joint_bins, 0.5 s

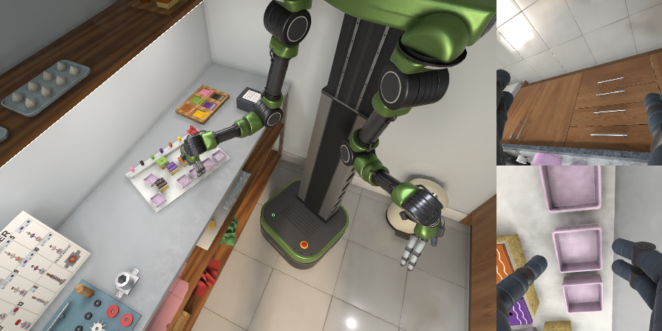R joints 10 4 92 -39 -86 -103, 481 -365 55, -1 0 -100, -4 100 0, 64, tips 0 -41 146, 12 40 146, -12 40 146. L joints 61 -18 138 -39 -108 -76, 175 521 214, 21 37 -90, -97 16 -16, 126, tips 0 75 145, 12 -74 147, -12 -74 147. Torso joints 714. Base. Camera 773 397 1119, -37 -46 -81, -75 66 -3

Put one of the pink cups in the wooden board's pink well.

128 128 119 127 134 134 75 128 135 127 128 122 128 128 122 128 128 128 128 128 128 128 255 128 128 128 128 128 128 128 128 128 128 128 128 128
